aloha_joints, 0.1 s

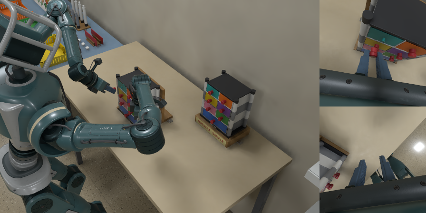R joints 118 54 -113 121 -76 83 -76, 379 -216 177, 0 0 -100, -66 -76 1, 31. L joints 120 18 -115 136 -120 78 -49, 392 47 180, 67 -2 -74, 8 -99 11, 16. Torso joints 402. Base. Camera -139 -985 1088, 47 59 -66, 79 -61 2
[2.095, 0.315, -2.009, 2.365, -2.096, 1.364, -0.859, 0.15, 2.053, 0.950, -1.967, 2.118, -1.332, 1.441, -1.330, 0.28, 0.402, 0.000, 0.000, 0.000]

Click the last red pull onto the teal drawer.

[2.122, 0.254, -2.020, 2.317, -2.085, 1.349, -0.979, 0.00, 2.053, 0.949, -1.967, 2.118, -1.332, 1.440, -1.330, 0.28, 0.402, 0.000, 0.000, 0.000]
